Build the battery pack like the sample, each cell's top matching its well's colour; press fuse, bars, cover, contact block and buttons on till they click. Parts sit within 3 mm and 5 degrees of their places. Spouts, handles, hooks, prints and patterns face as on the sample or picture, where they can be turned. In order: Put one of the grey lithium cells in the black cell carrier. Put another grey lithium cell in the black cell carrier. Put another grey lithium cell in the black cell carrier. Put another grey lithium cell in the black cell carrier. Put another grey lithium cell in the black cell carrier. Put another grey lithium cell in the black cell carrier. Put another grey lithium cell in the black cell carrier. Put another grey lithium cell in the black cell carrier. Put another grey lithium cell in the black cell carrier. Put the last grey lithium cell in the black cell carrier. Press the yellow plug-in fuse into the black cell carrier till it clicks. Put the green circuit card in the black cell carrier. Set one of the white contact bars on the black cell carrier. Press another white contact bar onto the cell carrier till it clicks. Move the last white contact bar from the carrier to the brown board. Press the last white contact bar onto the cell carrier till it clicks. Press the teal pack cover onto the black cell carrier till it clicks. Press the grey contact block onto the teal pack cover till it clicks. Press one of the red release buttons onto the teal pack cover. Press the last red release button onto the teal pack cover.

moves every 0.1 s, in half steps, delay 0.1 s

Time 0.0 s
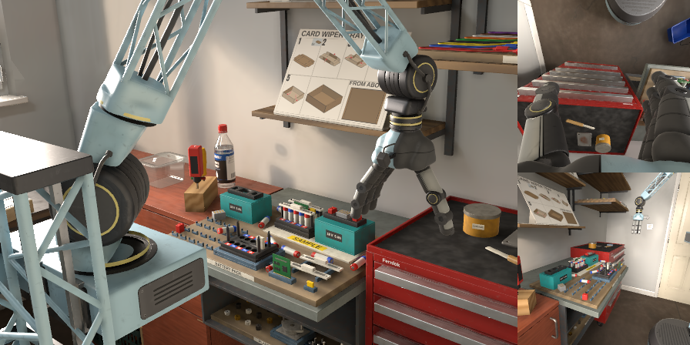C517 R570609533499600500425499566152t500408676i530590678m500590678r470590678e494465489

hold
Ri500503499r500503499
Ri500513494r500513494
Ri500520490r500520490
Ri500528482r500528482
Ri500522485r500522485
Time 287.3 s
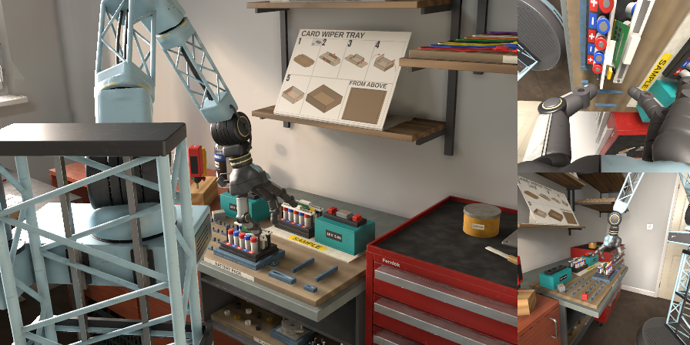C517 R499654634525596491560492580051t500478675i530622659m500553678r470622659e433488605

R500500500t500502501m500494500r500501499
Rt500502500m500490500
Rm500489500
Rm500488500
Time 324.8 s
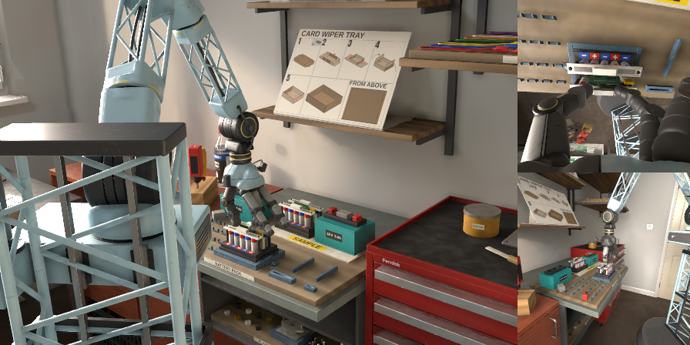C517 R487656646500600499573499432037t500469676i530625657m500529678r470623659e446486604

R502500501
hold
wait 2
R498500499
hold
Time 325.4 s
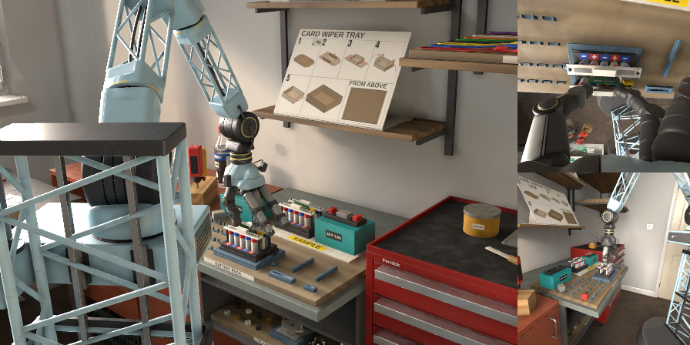C517 R487656646500600499573499432037t500469676i530625657m500529678r470623659e446487604

R497498497
R498494495
R497492497
R498494499
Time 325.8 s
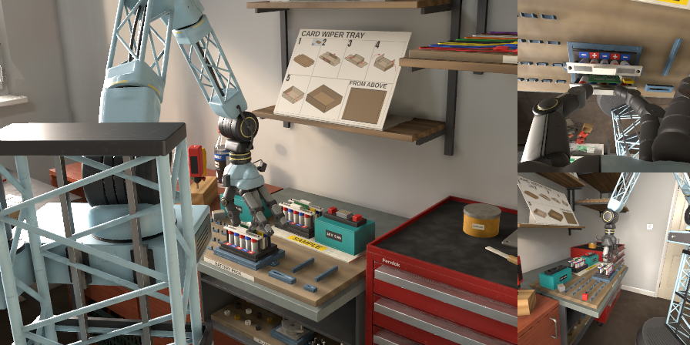C517 R487656645500600499573499432037t500469676i530625657m500529678r470623659e446486604

hold
hold
R498472504500498500500
R500446511500494500500t500498500m500502500
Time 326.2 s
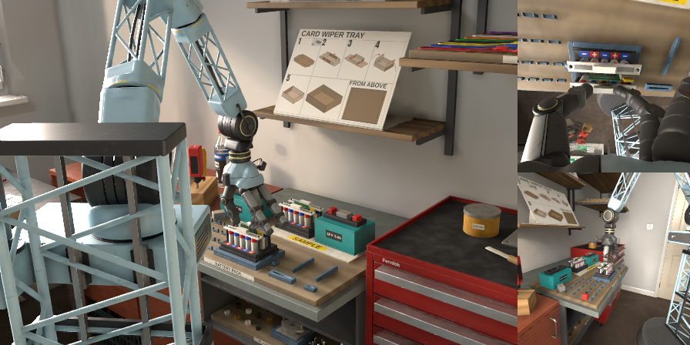C517 R486655645500600499573499432037t500469676i530625657m500529678r470623659e445486603

R498442525500486500500t500494500m500505500
R502456544500474500500t500491500m500509500
R501476572499460502500t500492500
R501490593499448502500
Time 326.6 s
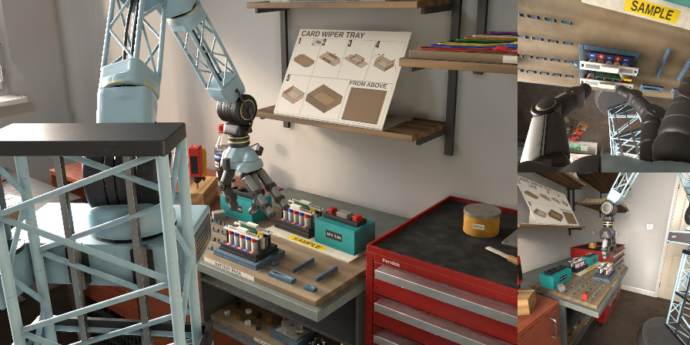C517 R486645649501600499578499437042t500466676i530625657m500532678r470623659e442481598

R501502604500442500500
R501510610500440500500
R501514610500438500500
R502516611502438501500
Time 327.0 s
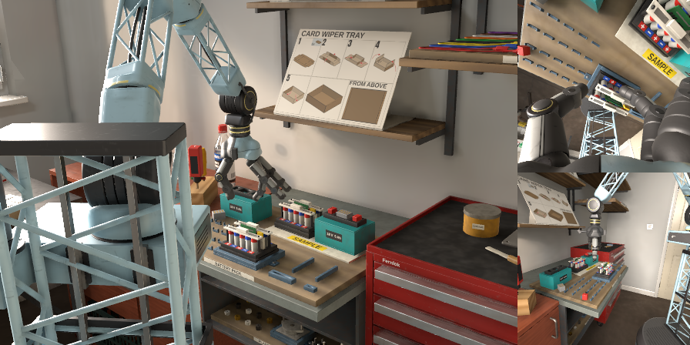C517 R486644672500600498597499478055t500460676i530625657m500538678r470623659e446489606

R502518611504438502500
R502518611502438501500
R500520612502438501500
R500522612502438501500
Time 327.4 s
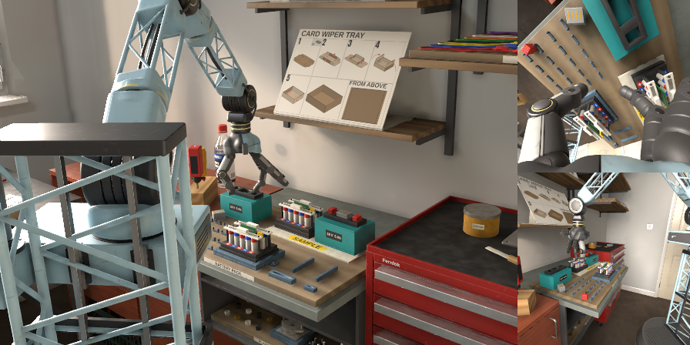C517 R486647693500600498598500519055t500460676i530625657m500538678r470623659e452502617

R502522602504442502500
R503520590504450502500
R501518572502460501500
R500514552503472499500
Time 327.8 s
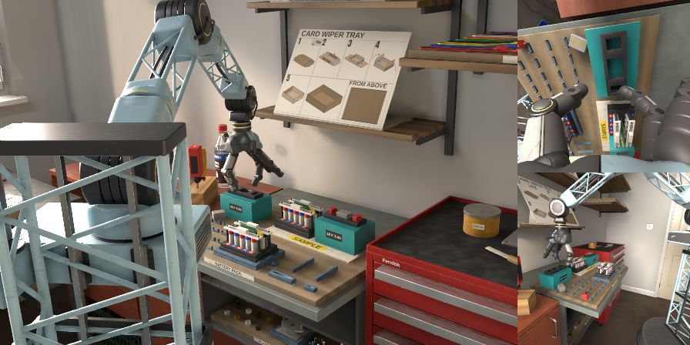C517 R486652718500600498578501563055t500460676i530625657m500538678r470623659e458519626

R499508528503486499500
hold
R499500497502500501500
hold
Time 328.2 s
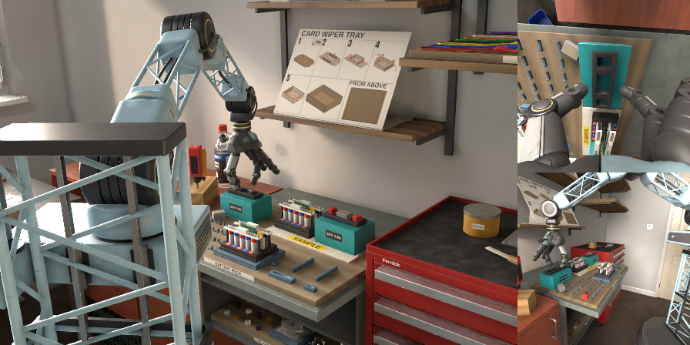C517 R486654725500600499569501573055t500460676i530625657m500538678r470623659e460526629

R500500500
hold
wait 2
R500510500
R500520500
